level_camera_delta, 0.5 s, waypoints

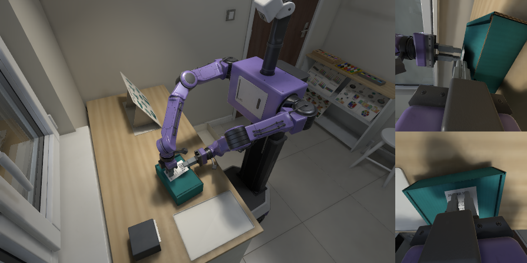R -126 908 650, 0 100 0, -57 0 82, 18. L -48 907 700, -88 14 -45, 12 99 8, 0. Base. Camera 1746, 1 69 73, 100 -2 0

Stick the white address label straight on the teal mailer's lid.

R500513500500500500500 L500500500500500500499 B500500500
